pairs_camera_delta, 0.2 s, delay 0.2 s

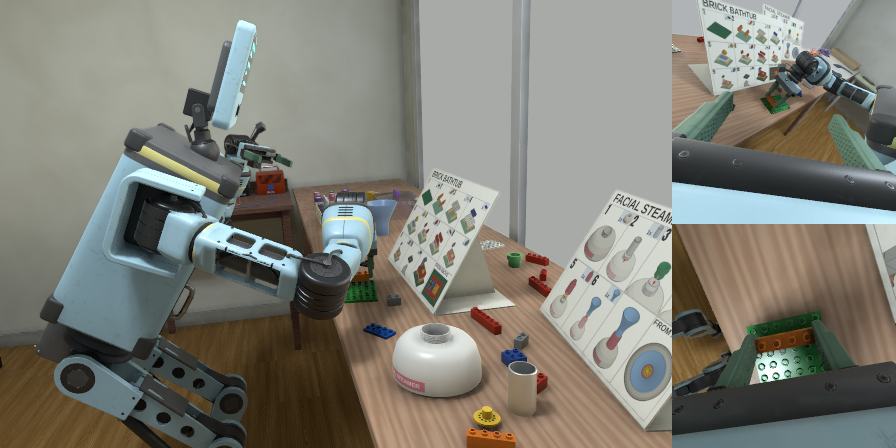R 52 127 1316, 8 81 58, 100 -7 -4, 62. L -190 -192 1558, 66 34 -67, -70 -3 -71, 110. Base. Camera 478, -7 -97 -24

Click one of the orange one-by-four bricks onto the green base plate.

R: position x=+0 y=+6 z=+1 rotation rx=+0.2 ry=-0.6 rz=+0.3 grip=-10
